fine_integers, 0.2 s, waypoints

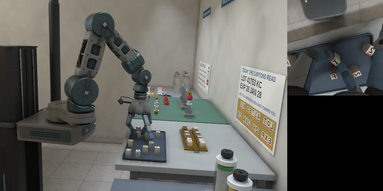R 398 66 35, 0 0 -100, 82 58 0, 19, tips 0 -19 158, 124 0 138, 0 19 158, -124 0 138. Base. Camera 570 -1082 437, -13 97 -19, 99 14 5
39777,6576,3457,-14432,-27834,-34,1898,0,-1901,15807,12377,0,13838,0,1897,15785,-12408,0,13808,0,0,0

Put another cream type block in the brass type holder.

39790,6574,3312,-14437,-27842,-56,158,0,-1301,15807,12388,0,13892,0,1297,15785,-12432,0,13850,1,0,3
